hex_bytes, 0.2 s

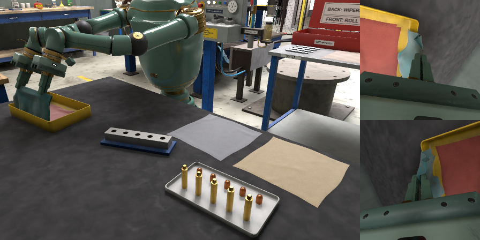R -639 350 1036, -41 85 -33, 48 51 71, 7. L -510 343 951, -27 86 -43, -48 -51 -71, 2. Base. Camera 486, 0 44 90, 100 0 0

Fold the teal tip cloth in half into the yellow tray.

7F287D84385780880DFED80277E8497AE804801FFF800800800
